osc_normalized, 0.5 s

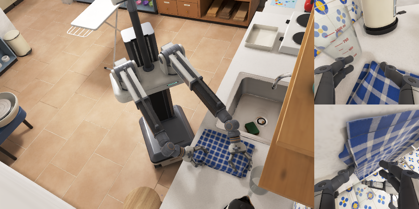R 724 115 941, 23 77 -60, -70 55 44, 54, tips 0 -36 145, 12 35 146, -12 35 147. L 869 280 964, 83 -13 -54, -33 -90 -28, 57, tips 0 38 145, 12 -37 148, -12 -37 147. Camera 1329 -107 2336, -62 4 -78, 28 94 -17

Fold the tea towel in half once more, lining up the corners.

[0.000, 0.000, 0.000, 0.000, 0.000, 0.000, 0.08, 0.000, 0.000, 0.000, 0.000, 0.000, 0.000, 0.000, 0.000, 0.000, -0.019, -0.059, 0.008, 0.171, 0.200, 0.587, 0.12, 0.000, -0.008, 0.001, 0.000, 0.008, -0.003, 0.000, 0.011, 0.001]
